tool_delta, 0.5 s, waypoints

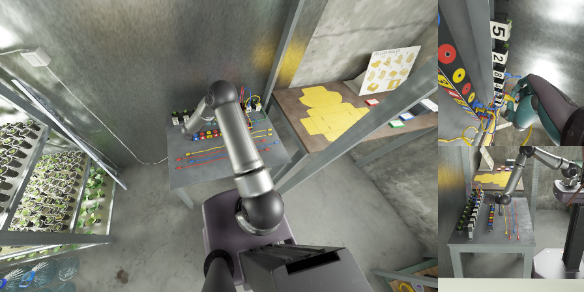R -9 716 638, 86 46 22, -22 -6 97, 0, tips 18 36 106, 19 57 108, 7 45 62, -10 43 56, -22 42 51. Base. Head -12 58. Camera 854, 0 85 53, 100 0 0

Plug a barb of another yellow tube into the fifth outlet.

R533491561493483490500t501513493i503486492m500501499r499501498l500501499 B500500500
